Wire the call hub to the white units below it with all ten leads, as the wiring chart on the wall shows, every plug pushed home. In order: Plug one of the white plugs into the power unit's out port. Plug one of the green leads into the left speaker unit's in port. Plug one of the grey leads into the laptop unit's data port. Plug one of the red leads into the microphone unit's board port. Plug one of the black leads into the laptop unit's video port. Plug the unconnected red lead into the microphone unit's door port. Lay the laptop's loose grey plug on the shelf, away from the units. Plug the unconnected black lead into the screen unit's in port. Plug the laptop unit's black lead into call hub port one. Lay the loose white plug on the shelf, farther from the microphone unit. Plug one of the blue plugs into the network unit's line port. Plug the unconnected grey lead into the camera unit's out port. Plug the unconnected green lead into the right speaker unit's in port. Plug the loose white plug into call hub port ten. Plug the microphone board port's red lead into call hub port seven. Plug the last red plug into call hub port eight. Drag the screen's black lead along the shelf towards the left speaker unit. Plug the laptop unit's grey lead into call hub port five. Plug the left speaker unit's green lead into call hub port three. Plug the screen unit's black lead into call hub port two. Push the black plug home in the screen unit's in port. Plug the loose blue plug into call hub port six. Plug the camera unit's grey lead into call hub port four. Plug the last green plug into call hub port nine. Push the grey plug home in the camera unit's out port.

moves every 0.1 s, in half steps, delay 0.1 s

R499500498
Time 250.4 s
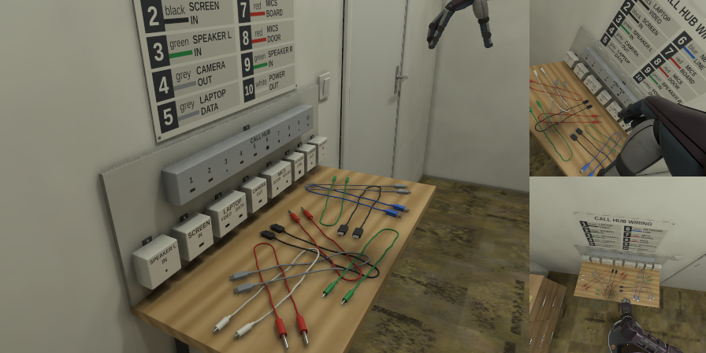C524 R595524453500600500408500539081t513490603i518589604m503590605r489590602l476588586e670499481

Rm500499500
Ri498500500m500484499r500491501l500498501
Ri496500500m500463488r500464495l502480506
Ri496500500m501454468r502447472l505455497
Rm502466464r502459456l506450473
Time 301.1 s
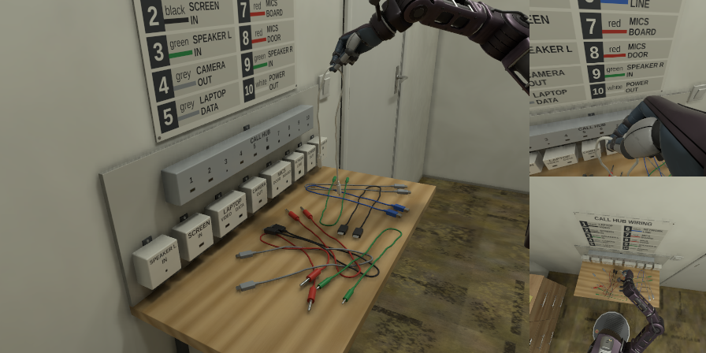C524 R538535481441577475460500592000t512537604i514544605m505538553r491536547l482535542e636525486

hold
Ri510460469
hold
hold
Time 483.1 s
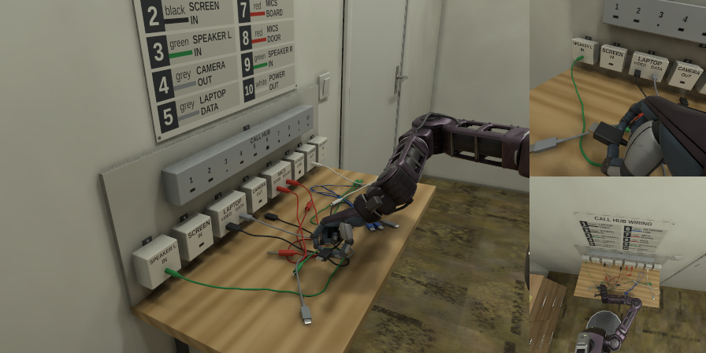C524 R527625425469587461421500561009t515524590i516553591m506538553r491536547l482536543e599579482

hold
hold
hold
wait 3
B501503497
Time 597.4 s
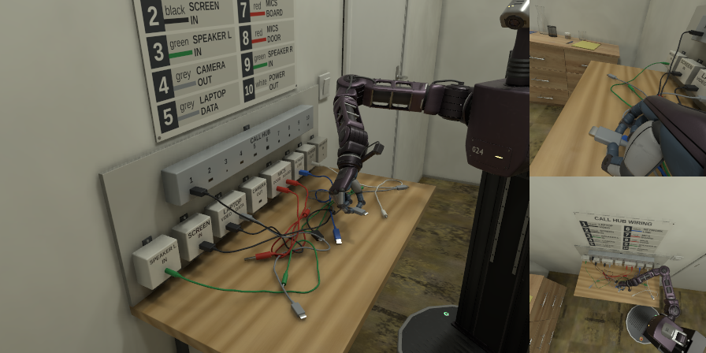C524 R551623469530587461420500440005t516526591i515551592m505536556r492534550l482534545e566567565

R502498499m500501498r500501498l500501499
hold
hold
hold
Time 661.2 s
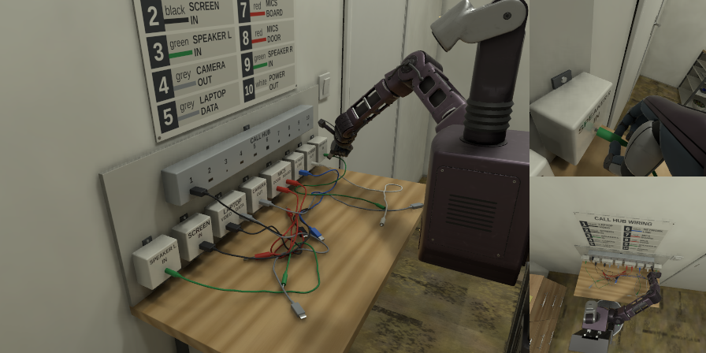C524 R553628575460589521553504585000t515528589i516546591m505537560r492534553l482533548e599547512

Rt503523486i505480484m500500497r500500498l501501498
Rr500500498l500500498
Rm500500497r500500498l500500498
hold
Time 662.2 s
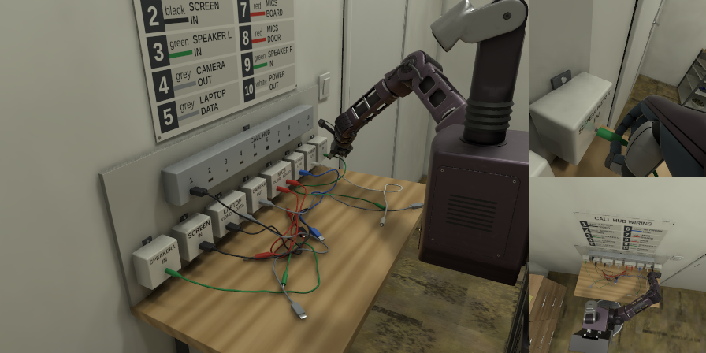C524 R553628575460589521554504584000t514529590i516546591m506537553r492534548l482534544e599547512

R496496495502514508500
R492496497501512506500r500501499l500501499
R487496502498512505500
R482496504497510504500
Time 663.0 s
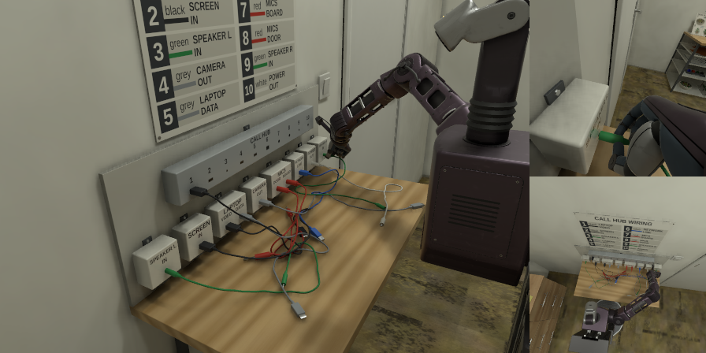C524 R551628576457586526566511574000t510530589i516547591m506538552r491536547l482536542e596548512

R481496498500498500500
R482498500
R484498503
hold
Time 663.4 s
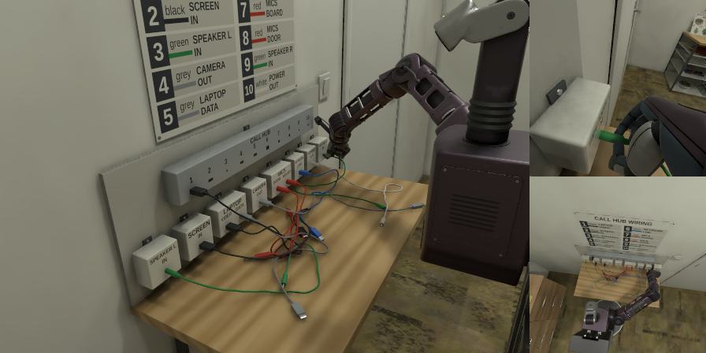C524 R551628576457587526567511573000t510531589i515547591m506538552r491536547l482536542e595548512

Rt508521486r500501500
R482496504
hold
hold
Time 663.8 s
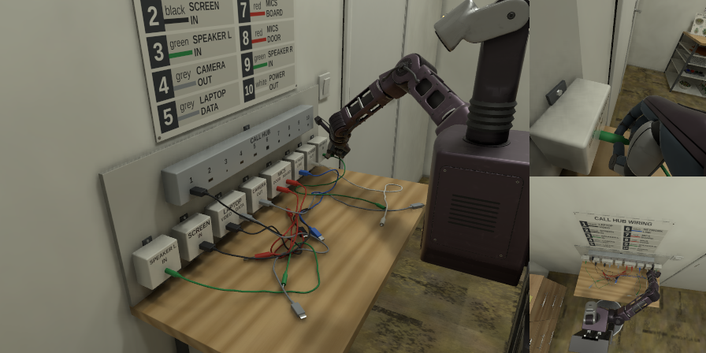C524 R551628576457587526567511573000t510531589i516547591m506538552r492536547l482536542e595549512

R487498502t506515491i504484489
R493498499t502505498i501494498
R496498497t500499500i500501500
R498498496t500497500i500503500
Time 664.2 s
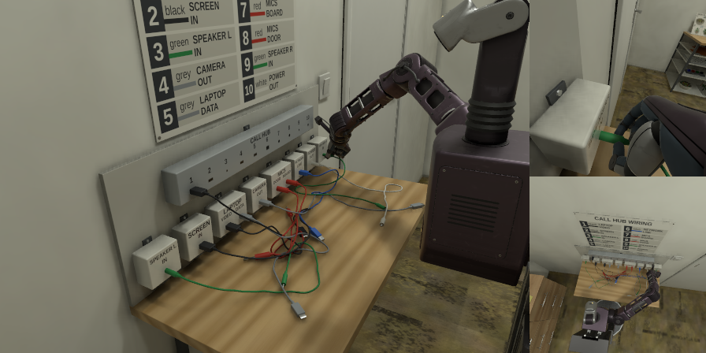C524 R551628576457586526567511574000t510530589i515548592m506538552r492536547l482536542e595548512

Rt500494501i499505499
R503498496t502492501i499506499m500499504r500500503l500499501
R518488487t503496501i499506499m500500505r500498505l501498504
R539476475t504499500i500503500m500500505r500497504l501498506
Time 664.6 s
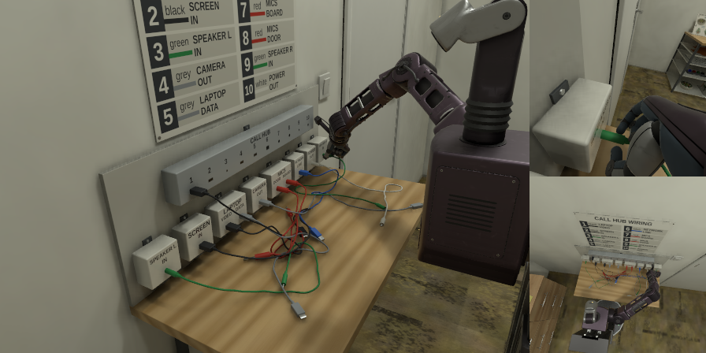C524 R551627576457586526566511574010t511523590i515554591m506537555r492536549l482535543e596548512

R562462462i500500501m500500505r500499504
R577454452500498500500m500499504r500500504l500499503
R574460451498486496500i500499500m500499503r500500502e596464474
R563474457497474495500m500500502r500500502l500500501e586474472
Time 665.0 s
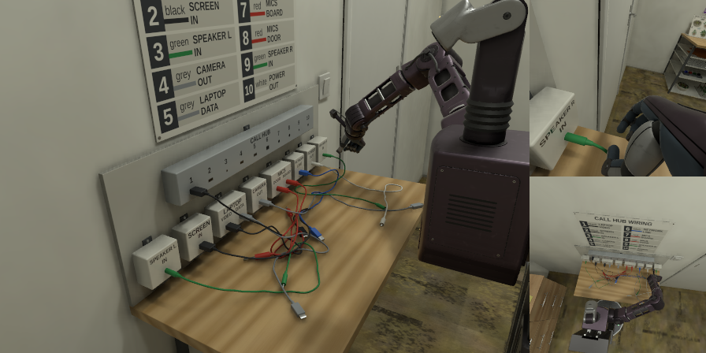C524 R562621570457586526566510575011t514523590i514556592m506537560r492534554l482533549e610542509

R541492469497466493500l500500501
R522506481497462493500
R514512487496462491500t500500501
R514512487497462493500
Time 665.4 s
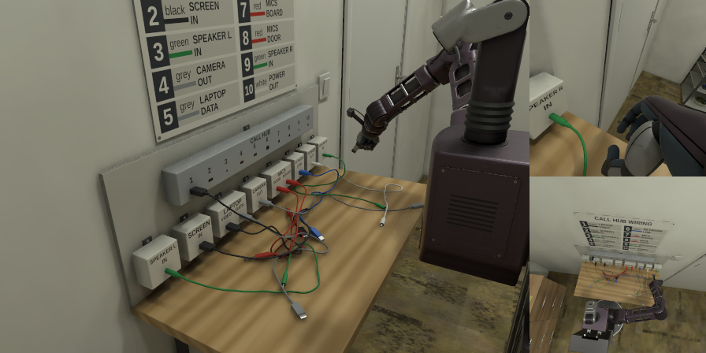C524 R571619563456589513546510588010t514523590i515555592m506537562r492534556l482533550e624538505

R511508486497468495500
R507506488498478496500
R504502494499488498500
hold
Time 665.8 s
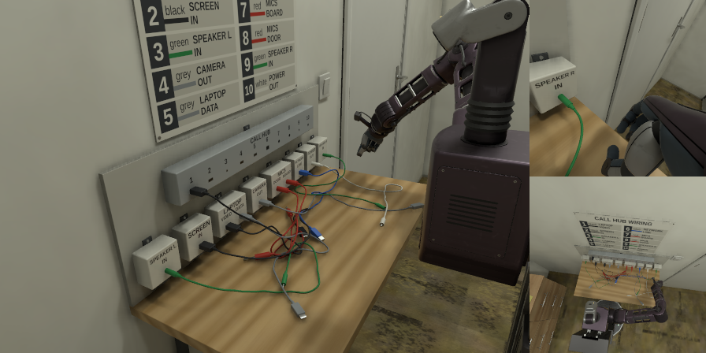C524 R574621560457590503528510596010t514523591i515555592m506537562r492534556l482533550e627538503

R499500498
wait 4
R497500499
hold
hold
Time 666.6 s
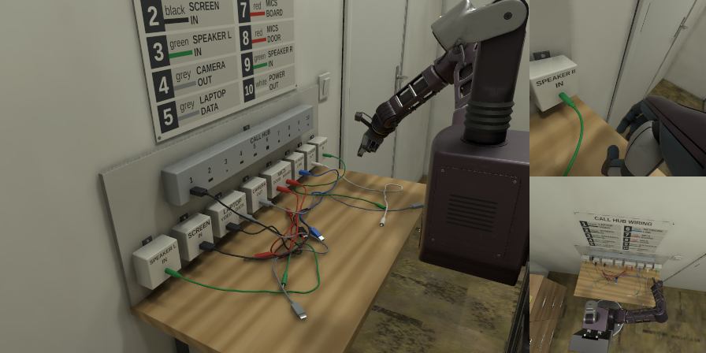C524 R574621560457590502527510596010t514523591i515555592m506537562r492534556l482533550e627538503

hold
B500504500
B501517500
B502533500
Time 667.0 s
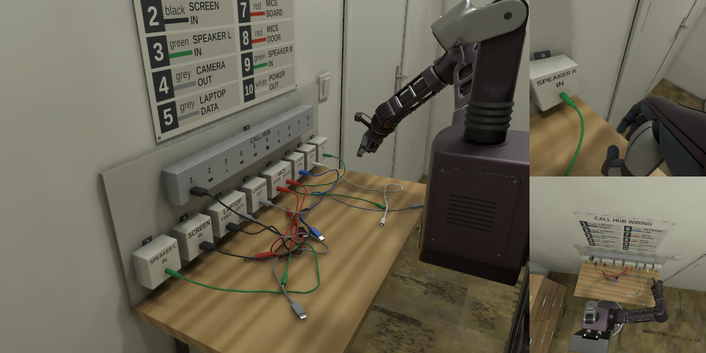C524 R573622560457590502527510596010t514523591i515555592m506537562r492534556l482533550e627538503

B502546500
B502551501
B502549501
B501537500
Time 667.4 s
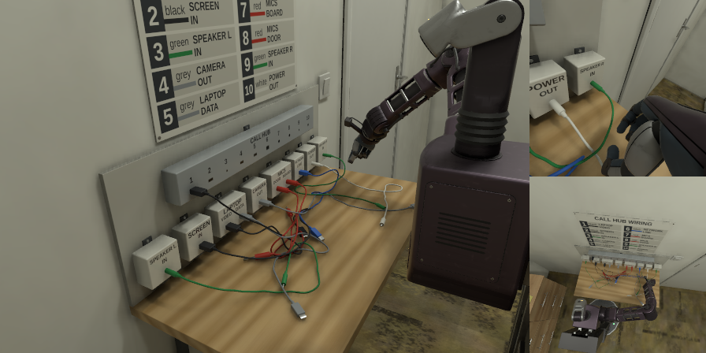C524 R561621544457590503527510596010t514523591i515555592m506537562r492534556l482533550e617537489

B501519500
hold
hold
hold
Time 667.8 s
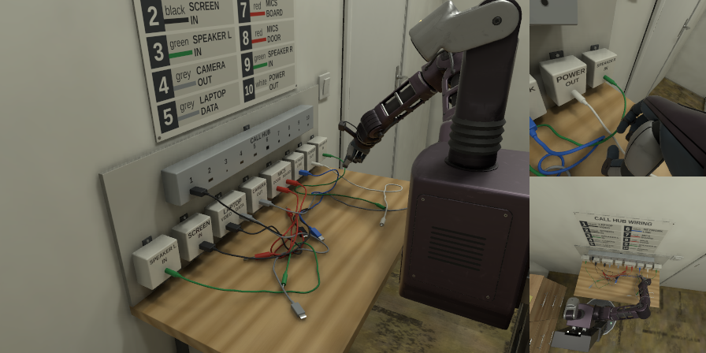C524 R558621538457590502527510596010t514523591i515555592m506537562r492534556l482533550e611538482

hold
hold
hold
hold
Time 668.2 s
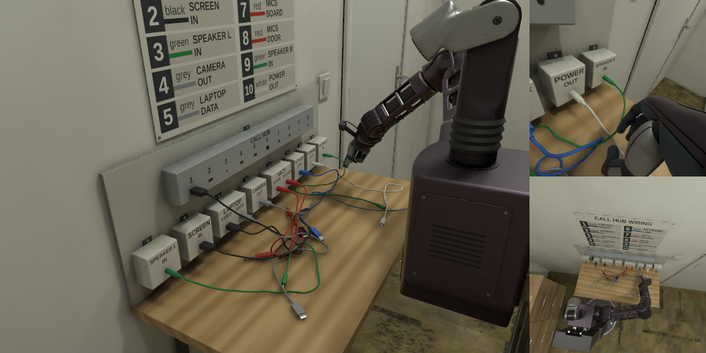C524 R558621538457590503527510596010t514523591i515555592m506537562r492534556l482533550e612538482

hold
R500500496500496500500
R502504490501486497500
R504512480500470496500
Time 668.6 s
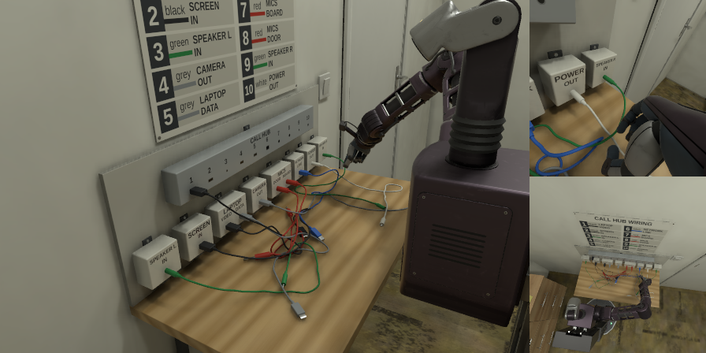C524 R558621538457590502525510596010t514523591i515555592m506537562r492534556l482533550e612538482

R510522469500452496500
R517528452500434496500
R526532434500422496500
R534530417499414498500
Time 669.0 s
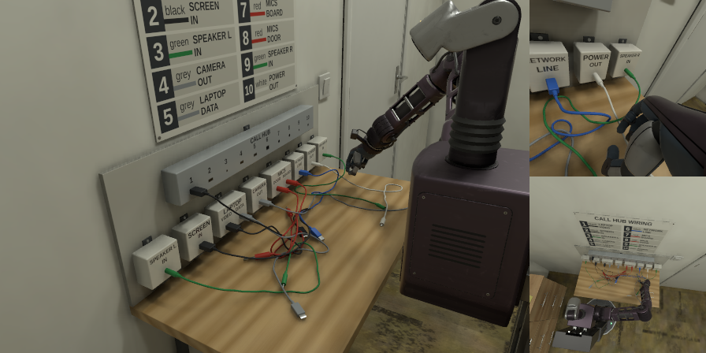C524 R561626531463592487489509599010t514523591i515555592m506537562r492534556l482533550e615538481

R540528403499410503500
R547522394497412508500e525500488
R552516391497418512500e521498488
R549506397496430515500e515498490
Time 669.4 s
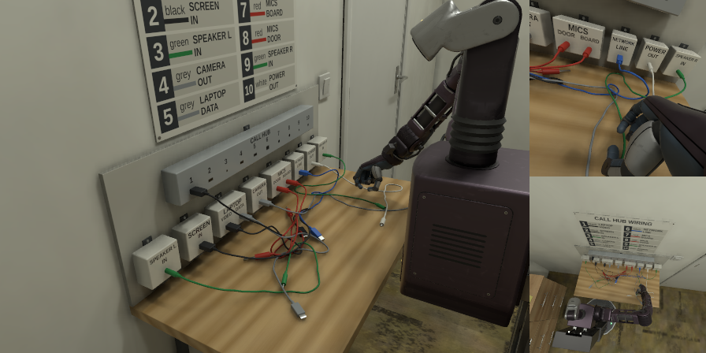C524 R570632511474591467434508574010t514523591i514555592m506537562r492534556l482533550e621538478

R542500411495442518500e514504493
R532496432494458516500
R521498457495474509500
R508498480497488504500
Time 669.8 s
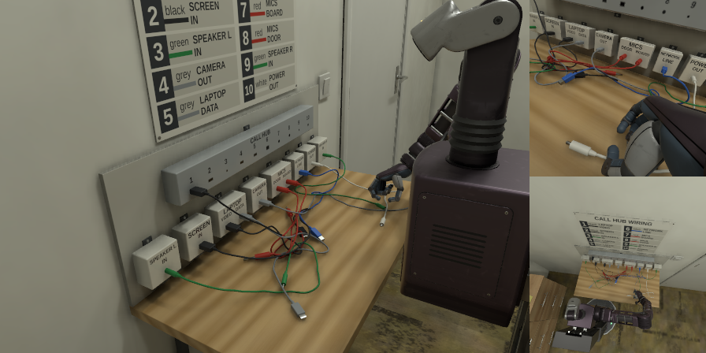C524 R578632494478587457411500546010t514523591i514555592m506537562r492534556l482533550e625538475

hold
hold
hold
R499500498
R497504493
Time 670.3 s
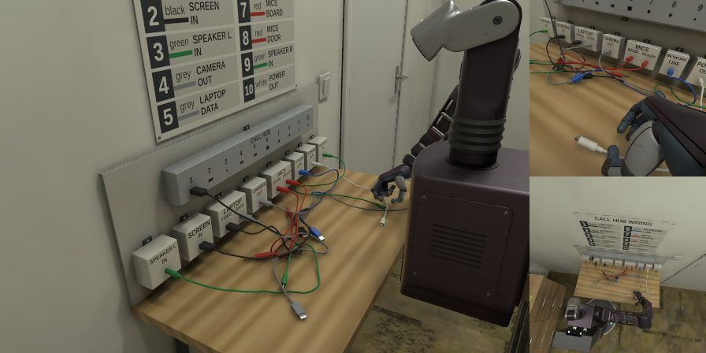C524 R578632493479587455410500543010t514523591i514555592m506537562r492534556l482533550e625538475

R490514485e491506509
R484526476e491514513
R479534470
R480534472
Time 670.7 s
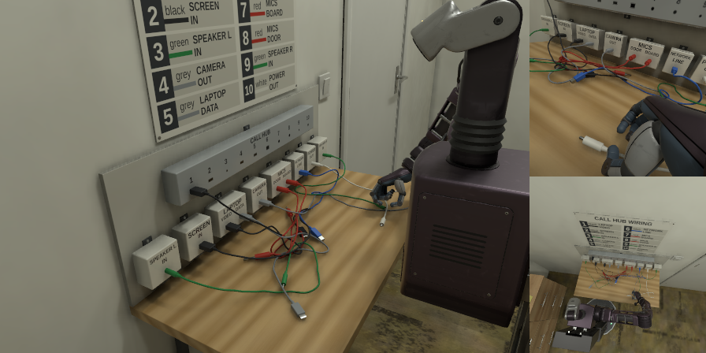C524 R577634490479587455410500543010t514523591i514555592m506537562r492534556l482533550e624539477

R488530479
R494524487
R497522495
R496516497
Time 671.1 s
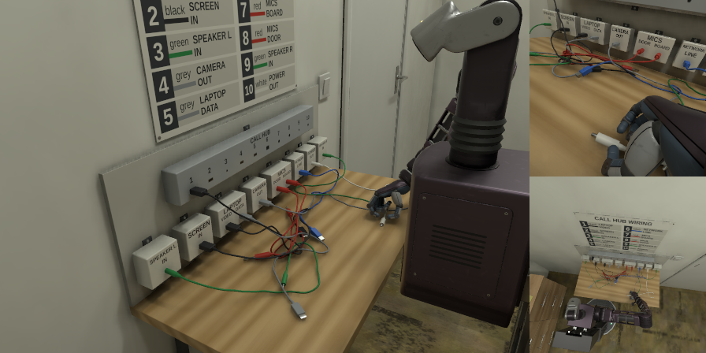C524 R574640486479587455410500543010t514523591i514555592m506537562r492534556l482533550e626544478

R497508499
hold
hold
Rt500505500i500495500
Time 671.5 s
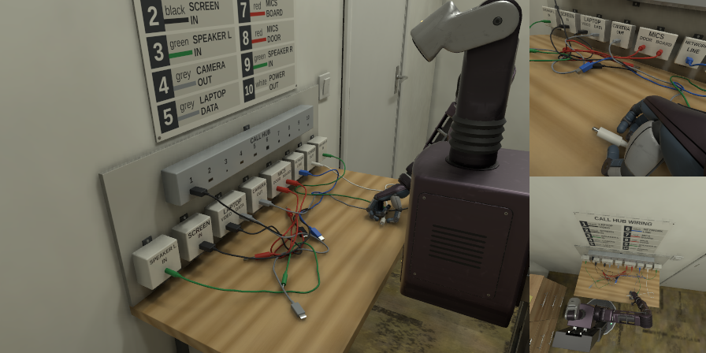C524 R574643486479587455410500543010t514523591i514555592m506537562r492534556l482533550e626546479

R499500498
Ri500495500
Ri500495500
Rt500499500i500497500
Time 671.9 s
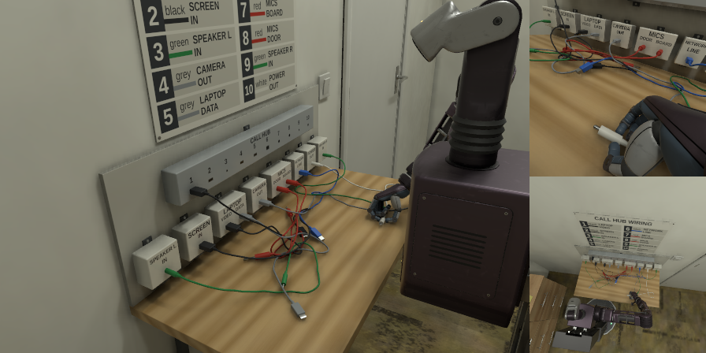C524 R574643486479587455410500543004t514528591i515551592m506537562r492534556l482533550e626546479

Rt501506496i502492495m500500499r500500499l500500499
Rt502517490i504483489m500500497r500500497l501500498
Rt503524484i505478483
R499496498t503521486i504480485m500500497r500500498l501501498
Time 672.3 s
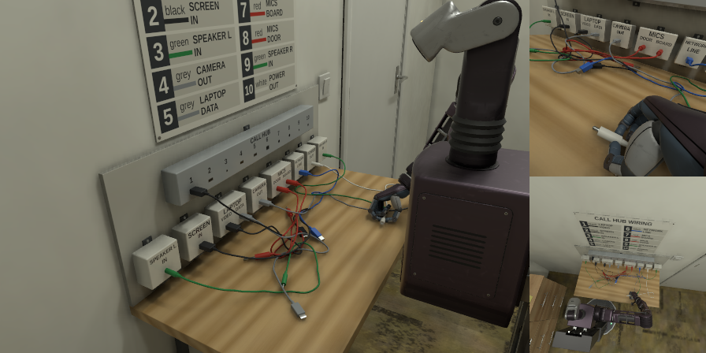C524 R574643486479587455410500543002t515528590i516548591m506537562r492534555l482533550e626546479

R501480502t503517490i504484490m500500497r500500498l501500498
R502458508t502512494i502488494r500500498l500500498
R504430514t502510495i502490495m500500497r500500498l500500498
R506412517501500497500t502511495i502489494r500500498l500500498
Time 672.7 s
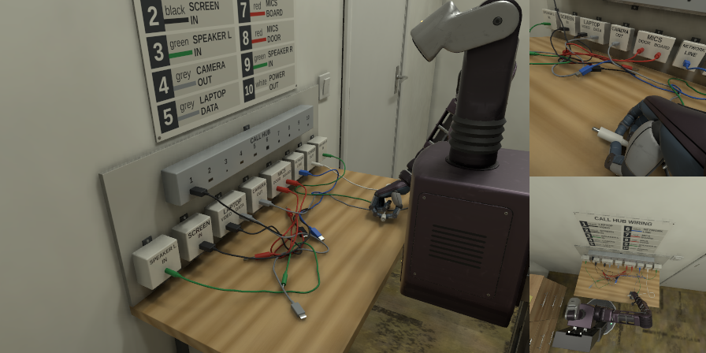C524 R574641487479587455410500543000t514529590i516547591m506537557r492534552l483533547e625543478

R507418514t502512494i502488493m500500498r500500498
R505436511500498500500t503515492i503486491m500500498r500500498l500501498
R503462507t503517490i502484488r500501498
Ri502484489m500501498
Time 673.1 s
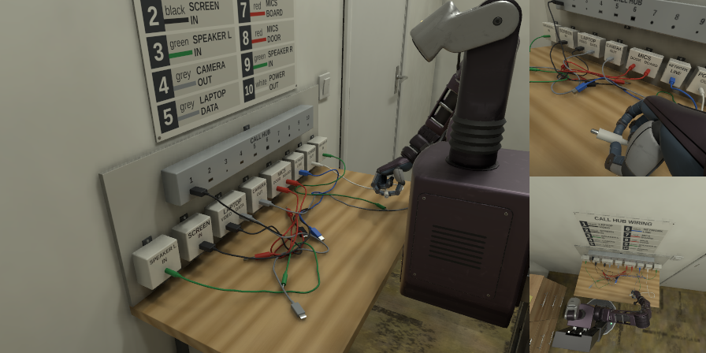C524 R576623490480587456410500543001t514529590i517547592m506537554r492534549l482533544e620529471

Rt503512494i502489493r500501498l500501499
Rt503511495i502490494
Rr499501499
hold
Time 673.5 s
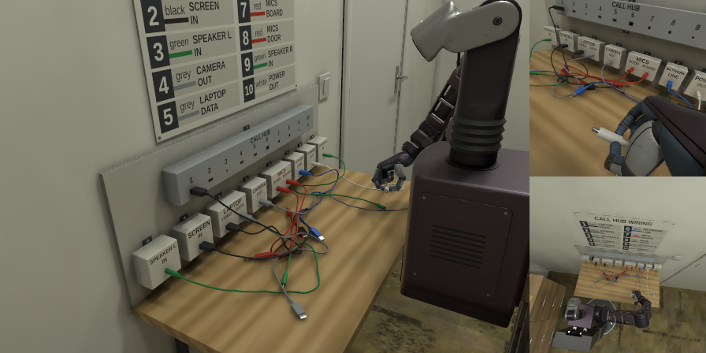C524 R576622491479587456409500542002t514528590i515547591m506538552r492535547l482535543e620528471

hold
R495500504500502500500
R486500522500510500500
R471500551500524500500
